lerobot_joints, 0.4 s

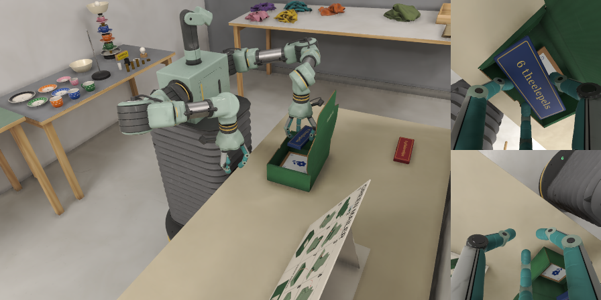R joints 132 57 -125 131 -99 92 124, 361 -270 149, 0 1 -100, -6 100 1, 40, tips 0 -28 146, 24 14 146, -24 14 146. L joints 102 19 -94 97 -113 108 38, 480 41 131, 0 0 -100, 100 -9 0, 60, tips 0 52 146, 25 -16 146, -28 -16 146. Torso joints 254. Base. Camera 904 -1035 878, -49 66 -58, 84 54 -8
{"right_j1.pos": 132.5, "right_j2.pos": 56.6, "right_j3.pos": -124.9, "right_j4.pos": 130.6, "right_j5.pos": -99.1, "right_j6.pos": 92.1, "right_j7.pos": 124.0, "right_grip.pos": 28, "right_thumb_x.pos": 0.0, "right_thumb_y.pos": -28.2, "right_thumb_z.pos": 146.3, "right_index_x.pos": 24.4, "right_index_y.pos": 13.9, "right_index_z.pos": 146.2, "right_middle_x.pos": -23.8, "right_middle_y.pos": 13.9, "right_middle_z.pos": 146.1, "left_j1.pos": 101.7, "left_j2.pos": 19.1, "left_j3.pos": -93.7, "left_j4.pos": 97.3, "left_j5.pos": -113.5, "left_j6.pos": 107.7, "left_j7.pos": 38.1, "left_grip.pos": 42, "left_thumb_x.pos": 0.0, "left_thumb_y.pos": 51.6, "left_thumb_z.pos": 146.4, "left_index_x.pos": 25.2, "left_index_y.pos": -16.5, "left_index_z.pos": 145.9, "left_middle_x.pos": -28.3, "left_middle_y.pos": -16.2, "left_middle_z.pos": 145.5, "t1.pos": 254.5, "forward.pos": 0.0, "left.pos": 0.0, "turn_left.pos": 0.0}

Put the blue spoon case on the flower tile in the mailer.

{"right_j1.pos": 132.4, "right_j2.pos": 56.4, "right_j3.pos": -124.8, "right_j4.pos": 130.7, "right_j5.pos": -99.0, "right_j6.pos": 92.1, "right_j7.pos": 124.2, "right_grip.pos": 28, "right_thumb_x.pos": 0.0, "right_thumb_y.pos": -28.5, "right_thumb_z.pos": 146.1, "right_index_x.pos": 25.1, "right_index_y.pos": 13.9, "right_index_z.pos": 145.5, "right_middle_x.pos": -24.1, "right_middle_y.pos": 14.0, "right_middle_z.pos": 145.6, "left_j1.pos": 100.9, "left_j2.pos": 12.1, "left_j3.pos": -92.6, "left_j4.pos": 91.5, "left_j5.pos": -114.4, "left_j6.pos": 108.5, "left_j7.pos": 47.6, "left_grip.pos": 32, "left_thumb_x.pos": 0.0, "left_thumb_y.pos": 35.8, "left_thumb_z.pos": 144.6, "left_index_x.pos": 22.8, "left_index_y.pos": -4.8, "left_index_z.pos": 143.5, "left_middle_x.pos": -26.8, "left_middle_y.pos": -7.9, "left_middle_z.pos": 143.7, "t1.pos": 254.5, "forward.pos": 0.0, "left.pos": 0.0, "turn_left.pos": 0.0}
